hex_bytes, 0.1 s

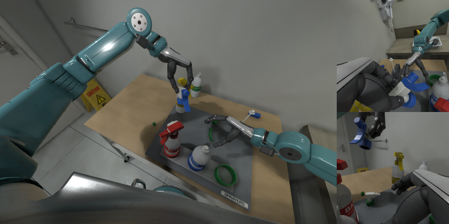R 179 415 220, -71 70 2, -16 -18 97, 86, tips 15 -4 124, 21 97 125, 4 97 126. L 46 262 313, 12 88 -45, -98 3 -19, 13, tips 16 -32 124, 21 -60 125, 4 -59 125. Base. Camera 1398, 0 78 62, 100 0 0

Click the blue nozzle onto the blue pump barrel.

7DC7998108318AE83F1A280080080080080080080080080089D7C48377CC79989FFF0800800800800800800800800800800800800
